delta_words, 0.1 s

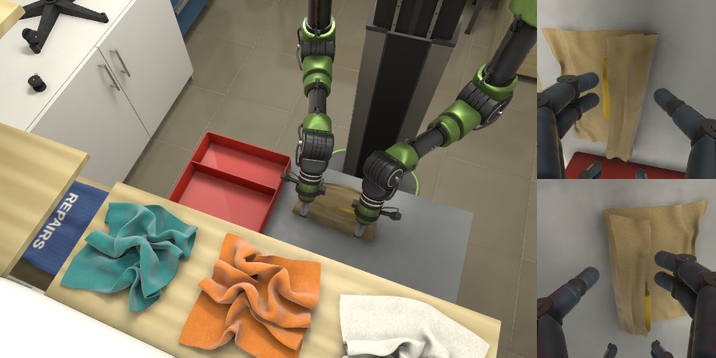R 43 1091 515, 5 100 7, 37 -9 92, 56, tips 0 -37 146, 12 36 147, -12 36 147. L 186 1095 456, 0 99 15, -39 14 -91, 55, tips 0 37 145, 12 -35 146, -12 -35 146. Base. Camera 1183, -7 88 48, 100 8 0

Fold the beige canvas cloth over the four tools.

R down 1 near 6 tipaway 9 tipright 4t500500500i500500500m500500500 L left 3 near 5 tipaway 8 tipright 2 open 1t500500500i500500500m500500500 B500500500
